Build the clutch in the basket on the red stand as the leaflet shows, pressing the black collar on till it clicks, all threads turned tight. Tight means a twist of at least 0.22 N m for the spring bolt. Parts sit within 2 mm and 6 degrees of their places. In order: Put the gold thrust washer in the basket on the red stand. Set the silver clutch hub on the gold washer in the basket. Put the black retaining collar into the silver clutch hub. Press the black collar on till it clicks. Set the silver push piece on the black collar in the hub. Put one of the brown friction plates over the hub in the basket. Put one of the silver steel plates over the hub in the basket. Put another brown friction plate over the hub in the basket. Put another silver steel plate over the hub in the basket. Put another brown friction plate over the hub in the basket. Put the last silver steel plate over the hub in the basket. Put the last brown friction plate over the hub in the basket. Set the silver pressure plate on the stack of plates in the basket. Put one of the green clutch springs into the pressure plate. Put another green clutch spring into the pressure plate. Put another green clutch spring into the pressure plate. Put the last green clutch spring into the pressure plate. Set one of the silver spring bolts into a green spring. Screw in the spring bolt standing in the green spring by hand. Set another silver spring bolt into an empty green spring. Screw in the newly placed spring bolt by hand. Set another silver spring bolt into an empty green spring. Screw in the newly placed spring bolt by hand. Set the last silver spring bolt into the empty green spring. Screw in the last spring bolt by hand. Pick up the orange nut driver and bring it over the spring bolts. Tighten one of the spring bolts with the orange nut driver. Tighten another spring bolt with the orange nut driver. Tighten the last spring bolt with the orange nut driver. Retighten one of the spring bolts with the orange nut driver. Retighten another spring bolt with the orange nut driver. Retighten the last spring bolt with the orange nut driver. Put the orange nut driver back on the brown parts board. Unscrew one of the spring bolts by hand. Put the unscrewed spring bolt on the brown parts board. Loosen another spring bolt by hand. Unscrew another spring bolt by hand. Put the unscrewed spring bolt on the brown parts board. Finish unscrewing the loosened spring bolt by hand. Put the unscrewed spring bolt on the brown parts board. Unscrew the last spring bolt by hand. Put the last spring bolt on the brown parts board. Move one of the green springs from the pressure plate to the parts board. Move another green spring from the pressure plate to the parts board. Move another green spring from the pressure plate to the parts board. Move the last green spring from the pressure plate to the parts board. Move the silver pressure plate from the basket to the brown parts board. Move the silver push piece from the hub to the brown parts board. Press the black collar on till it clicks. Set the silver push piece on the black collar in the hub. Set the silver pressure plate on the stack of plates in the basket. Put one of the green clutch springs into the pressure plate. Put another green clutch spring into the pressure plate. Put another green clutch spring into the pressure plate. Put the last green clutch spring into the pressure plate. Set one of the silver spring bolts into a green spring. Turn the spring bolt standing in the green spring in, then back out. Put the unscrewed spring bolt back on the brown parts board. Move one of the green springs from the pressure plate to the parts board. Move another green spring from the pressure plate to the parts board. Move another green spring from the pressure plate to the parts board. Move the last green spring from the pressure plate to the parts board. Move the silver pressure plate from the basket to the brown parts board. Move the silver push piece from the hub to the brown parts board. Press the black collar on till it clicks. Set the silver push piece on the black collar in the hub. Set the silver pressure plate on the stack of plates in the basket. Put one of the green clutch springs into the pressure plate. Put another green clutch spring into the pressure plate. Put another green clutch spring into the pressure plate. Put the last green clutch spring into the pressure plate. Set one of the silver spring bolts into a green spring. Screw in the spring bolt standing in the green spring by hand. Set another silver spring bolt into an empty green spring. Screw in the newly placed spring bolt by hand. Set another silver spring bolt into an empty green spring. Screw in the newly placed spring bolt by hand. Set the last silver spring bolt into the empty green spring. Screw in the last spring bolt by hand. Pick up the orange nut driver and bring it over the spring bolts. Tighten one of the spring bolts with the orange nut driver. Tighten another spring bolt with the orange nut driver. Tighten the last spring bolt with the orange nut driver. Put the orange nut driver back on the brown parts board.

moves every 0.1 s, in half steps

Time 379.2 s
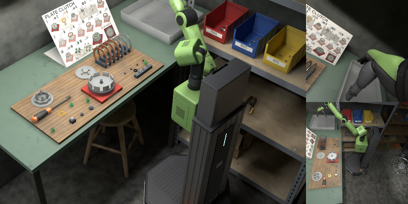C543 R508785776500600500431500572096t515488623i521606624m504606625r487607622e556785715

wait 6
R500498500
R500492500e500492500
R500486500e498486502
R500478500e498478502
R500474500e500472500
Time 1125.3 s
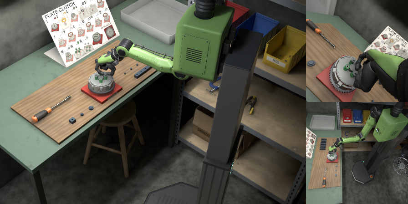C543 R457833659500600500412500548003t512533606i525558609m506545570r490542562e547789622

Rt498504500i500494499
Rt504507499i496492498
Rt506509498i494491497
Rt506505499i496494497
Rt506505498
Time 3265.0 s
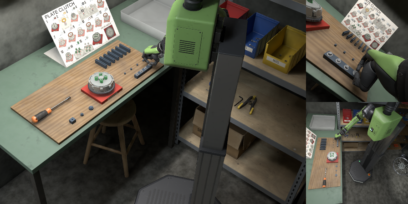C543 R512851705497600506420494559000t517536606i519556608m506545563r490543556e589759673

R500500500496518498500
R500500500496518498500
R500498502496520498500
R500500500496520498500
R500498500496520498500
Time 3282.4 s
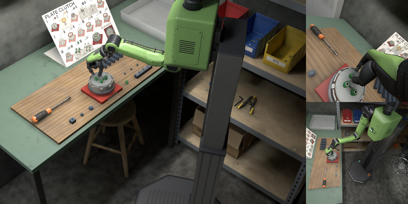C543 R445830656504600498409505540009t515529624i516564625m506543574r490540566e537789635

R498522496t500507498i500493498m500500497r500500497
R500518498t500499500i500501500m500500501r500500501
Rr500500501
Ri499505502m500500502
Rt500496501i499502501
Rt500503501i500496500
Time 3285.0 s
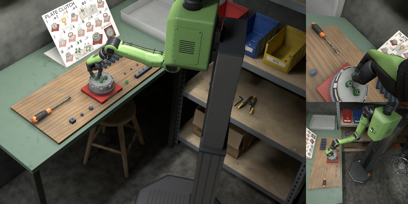C543 R444832656505600498408506540003t515533624i516559626m506544563r490542556e536789634

hold
Rt501507498i501494498m500501500r500501499
Rt500502500i500498500m500501500r500501500
Rt500499500i500501500m500499500r500499500
Rt500498500i500502500m500499500r500499501
Rt500496500i500503500
Rt500496500i499504500
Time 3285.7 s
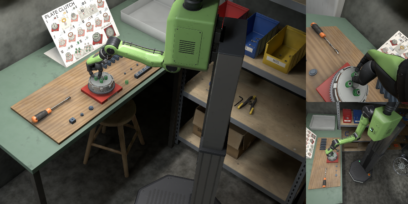C543 R444832656505600498408506540008t514530625i516562626m507544563r490542557e536789634

Rt500496500
hold
hold
hold
hold
R502494500500500502500
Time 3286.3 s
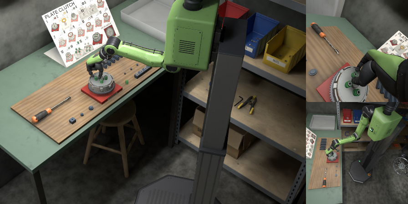C543 R444832656505600498408506540012t514527624i515565626m507544563r490542557e536789634

R502488500502500504500
R502486502500504506500t500501500m500500503r500499503
R502490502496508506500m500500504r500499505
R502494502492514508500m500500508r500499505
R502496500491516511500r500499505
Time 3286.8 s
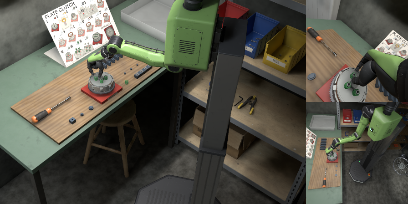C543 R445830656499600495411501546011t514528624i515565626m507543569r490541562e539789635

R502498502490518509500m500500503r500499504
R502500502490518509500m500500502
R502500502488518509500m500500502r500500502
R502502502488518509500
R500500502488518509500m500500502
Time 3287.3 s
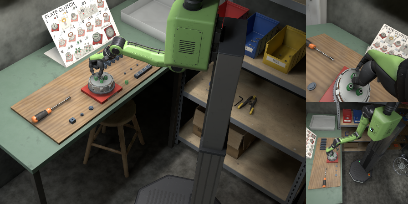C543 R445830656489598486420500560011t514528624i515565626m507543572r490540566e542789635

R502502502488518509500
R504502502488518509500
R504502502489516511500m499501501
R502500502489516511500
R502500502489516511500
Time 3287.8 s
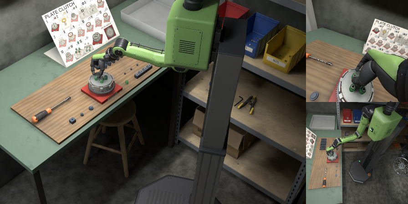C543 R445830656478595479430500571011t514528624i515565626m506544574r490540566e546790636

R502502502489516513500
R504504502489514513500
R504502502489514513500
R504504500491512511500
R502508500494508508500
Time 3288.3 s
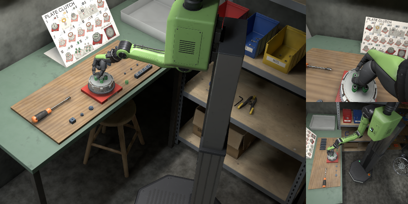C543 R445830656466590473439500579011t514528624i515565626m506544574r490540566e550790636

R500514500
R500516500
R500514500500500500500
hold
hold
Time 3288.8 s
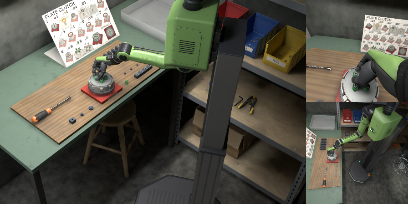C543 R445833656464589473440500580010t515529624i515565626m506544574r490540566e551790636

hold
Rt500499500
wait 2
Rt499504500i501493499
hold
Rt500504500i501494500
Rt500501500i500499500
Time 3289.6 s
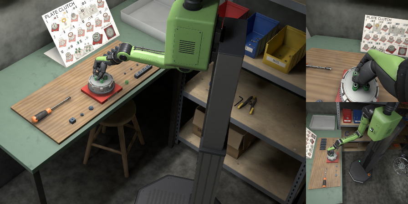C543 R445833656465589473440500580005t515532625i516560626m506544574r490540566e551790636

Rt501505498i501495498m500500499r500500499
Rt501508497i501492497m500500497r500500497
hold
Rt501508498m500500497r500500497
Rm500500497r500500497
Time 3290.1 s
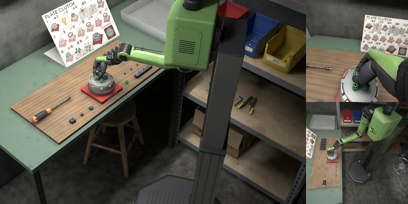C543 R445833656464589473440500580004t515533624i516559625m506544571r490540562e551790636

Rm500500497r500500497
Rm500500497r500500497
hold
Ri501492498m500500497r500501497
hold
Rm500500497
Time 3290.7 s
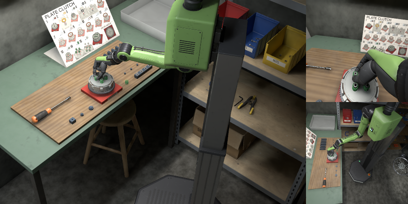C543 R445833656464589473440500580004t515533624i516559625m506545566r490541558e551790636

Rm500500497r500501499
R500496500
R498490500
R500486500m500501499r499501499
R500486500
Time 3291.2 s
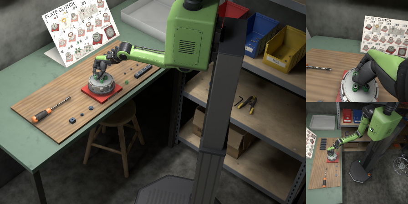C543 R445832656464589473440500580004t515533624i516559625m506545563r490542556e551790636

R500486500
R500486500
R500486498
R500486498500500498500
R498486500
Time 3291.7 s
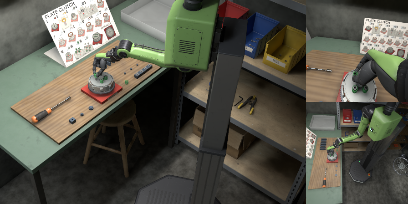C543 R445828656465590473440500580005t515533624i516559625m506546563r489543556e551789636

R498488500
hold
hold
hold
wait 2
R508494508502500500500
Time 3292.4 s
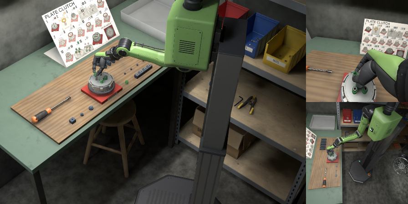C543 R445827656465590473440500580005t515533624i516559625m506546563r489543556e550789636

R521492519504502502500
R538494538506504504500
R553504553506506504500
R562522563506510502500
R564542567502510500500
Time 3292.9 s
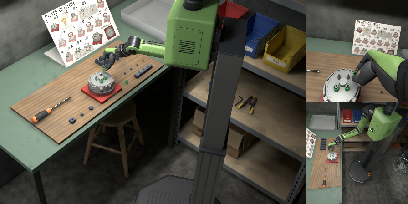C543 R457828668462590480444495583005t515533624i516559625m506546563r489543556e561786646

R559560561498512500500
R555570553496510500500
R550574541494510500500
R546570531494510498500
R535554522494508498500
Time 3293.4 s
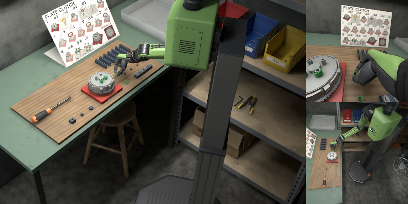C543 R470846679461590479452499588005t515533624i516559625m506546563r489543556e570782652

R523534515
R510514507
hold
R500500500
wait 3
R500508500498502502500
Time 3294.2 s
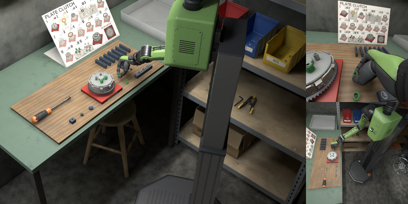C543 R472849680461589479453500588005t515533624i516559625m506546563r489543556e571782652

R500518500496502502500
R502518500498502502500
R500512500
hold
hold
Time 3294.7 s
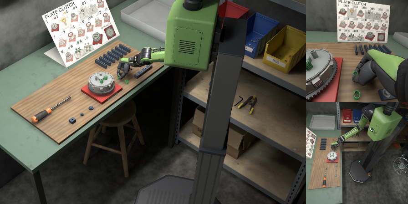C543 R472852680459588478454501589005t515533624i516559625m506546563r489543556e570782651

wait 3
Rt501504499i501496499
Rt499500500i500499500
Rt500498500i500502500
Rt500497500i499503500
Rt500496500i499504500
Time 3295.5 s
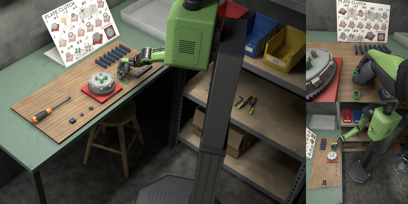C543 R472853681459589478454501589008t515530624i516561626m506546563r489543556e570782651

Ri499504500
Rt500499500i500504500m500498504r500498504
Rm500499504r501497506
Rt500499500m500500505r501498508
Rt500499500m500500503
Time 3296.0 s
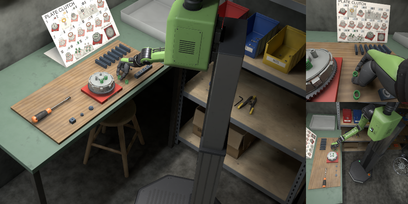C543 R472853680459589478454501589012t515528624i515566626m506544567r490540562e570782651

R500492500500502500500m500498505r500500504
R500480500498504500500m500498505
R496464496500504496500t500500501
R491450486502500492500
R485444475507492490500t500501500m500501501
